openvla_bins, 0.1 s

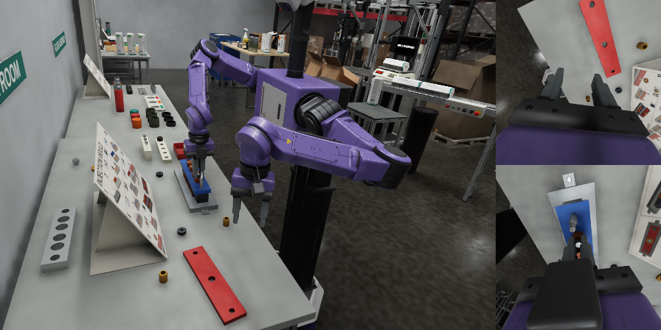R -174 29 1125, -8 90 43, -92 9 -37, 12. L 4 130 777, -8 90 44, -99 -13 7, 54. Base. Camera 635, 8 -90 -44

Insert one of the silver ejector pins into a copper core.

128 128 128 128 128 128 1 128 128 128 128 128 128 146 128 128 128
